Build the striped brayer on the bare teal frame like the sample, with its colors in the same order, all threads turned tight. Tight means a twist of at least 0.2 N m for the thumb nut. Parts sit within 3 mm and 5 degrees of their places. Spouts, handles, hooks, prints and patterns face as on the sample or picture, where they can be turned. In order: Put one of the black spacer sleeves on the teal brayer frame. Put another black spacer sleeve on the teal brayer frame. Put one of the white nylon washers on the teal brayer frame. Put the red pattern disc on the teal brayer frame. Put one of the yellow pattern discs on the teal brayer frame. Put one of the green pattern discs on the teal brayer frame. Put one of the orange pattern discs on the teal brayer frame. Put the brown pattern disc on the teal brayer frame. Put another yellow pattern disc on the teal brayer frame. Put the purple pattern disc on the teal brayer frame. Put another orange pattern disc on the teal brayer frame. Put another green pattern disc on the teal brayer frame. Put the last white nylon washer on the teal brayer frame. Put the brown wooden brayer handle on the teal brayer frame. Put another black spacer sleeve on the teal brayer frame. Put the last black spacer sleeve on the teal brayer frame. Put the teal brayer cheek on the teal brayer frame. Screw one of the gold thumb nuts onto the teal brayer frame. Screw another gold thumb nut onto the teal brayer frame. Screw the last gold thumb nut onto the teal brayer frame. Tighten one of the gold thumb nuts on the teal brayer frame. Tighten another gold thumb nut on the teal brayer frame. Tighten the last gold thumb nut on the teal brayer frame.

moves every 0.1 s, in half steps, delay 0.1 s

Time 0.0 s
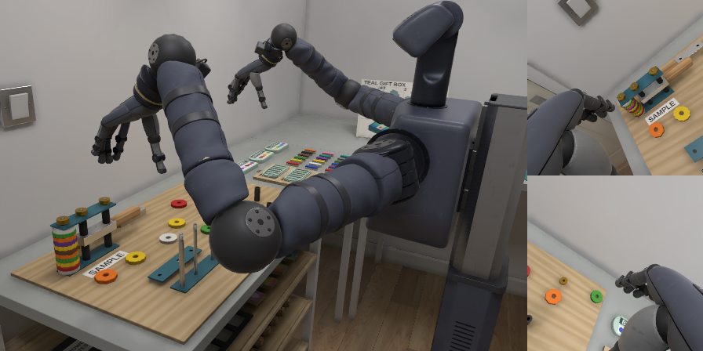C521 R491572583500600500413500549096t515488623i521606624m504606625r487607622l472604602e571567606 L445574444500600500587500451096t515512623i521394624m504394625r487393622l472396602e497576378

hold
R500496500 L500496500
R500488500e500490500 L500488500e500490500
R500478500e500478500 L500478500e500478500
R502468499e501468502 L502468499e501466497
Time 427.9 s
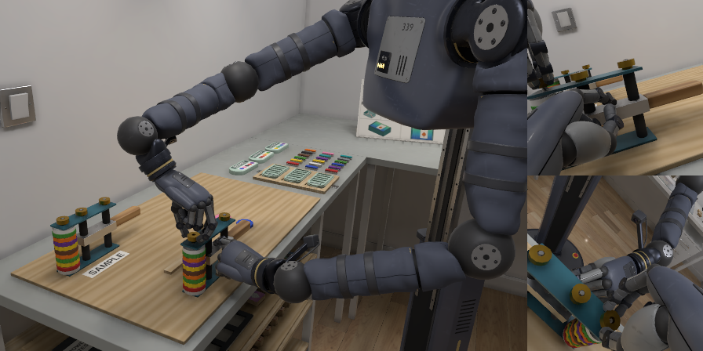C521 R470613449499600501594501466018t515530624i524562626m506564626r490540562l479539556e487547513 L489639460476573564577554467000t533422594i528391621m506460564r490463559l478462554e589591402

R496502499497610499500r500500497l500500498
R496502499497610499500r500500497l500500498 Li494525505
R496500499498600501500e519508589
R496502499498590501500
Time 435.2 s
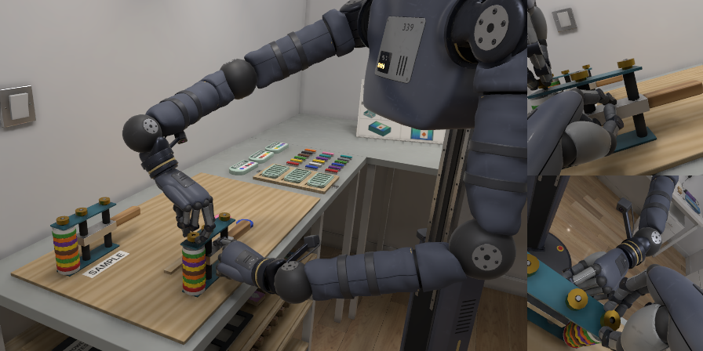C521 R470613449500600500586500450017t516530624i524562625m506564626r490540561l479539555e486546519 L489639460476573564577554467000t533422594i528390622m506460564r490463559l478462554e589591402

R495502498500606500500l500501498
R494502500498600501500r500501498l500501498
R496502499498594501500e519510572
R496502499498588501500e527526554
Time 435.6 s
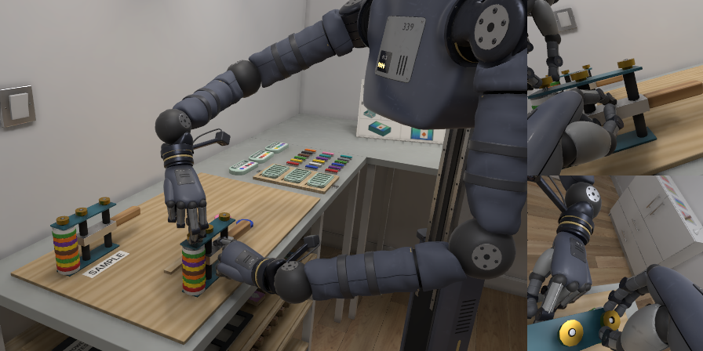C521 R470613449500600501529501404017t516531624i524562625m507564626r491541558l479541552e489549540 L489639460476573565577554467000t533422594i529390622m506460564r490463559l478462554e589591402

R494502500500582500500r499501499l500501499
R494502500500582500500t499508497i499497499m499494497e529534524 Li494525504
R494502500500586500500i499496499m499493497r499501499
R494502500500590500500t499508498r500501499
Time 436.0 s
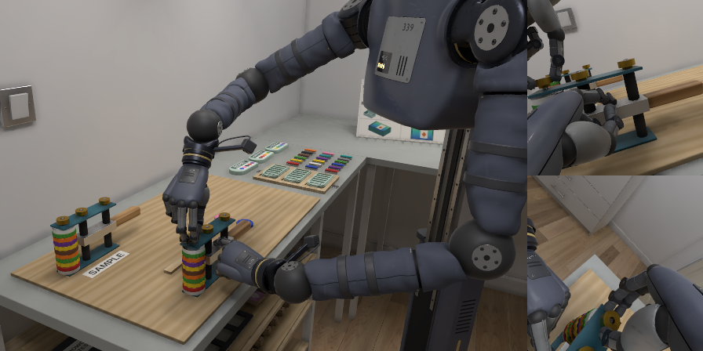C521 R470614449500600500469501405018t516530624i524562625m506564626r490542557l478542551e494554548 L489639460476573565577554467000t533422594i529390621m506460564r490463559l478462554e589591402

R494500500500596500500
R494500500501604502500
R494500502501608502500
R494500502501608502500 Li494526505
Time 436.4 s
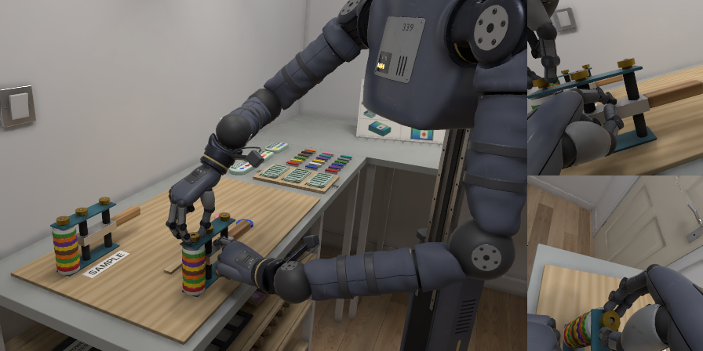C521 R470614449501600500414501449018t516530624i524562625m506563625r490542556l478542551e503567543 L489639460477573564577554467000t533422594i529390621m506460564r490463559l478462554e589591402

R494500502501594502500e530536417
R496500501501576502500
R497500503500548500500t498510498i500498500m500495498
R497500503502520499500
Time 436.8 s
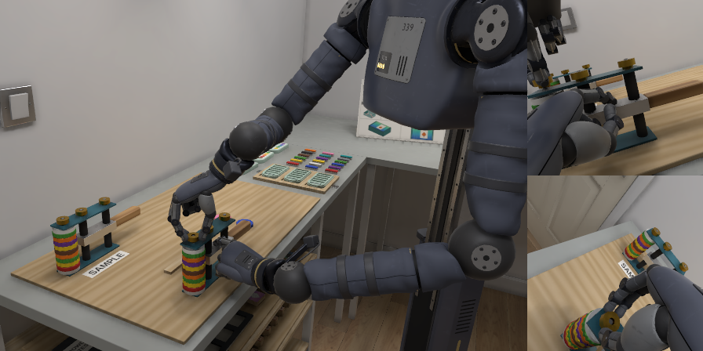C521 R469613449500600499400500509018t515529624i523561625m506563625r490542556l478542551e510575527 L489639460477573565577554467000t533422594i529390621m506460564r490463559l478462554e589591402

hold
Rt499511497i499497499m500494498 Li493526506
R498502501500500500500t499513496i499496499m499493497
hold
Rt500513496m499492497
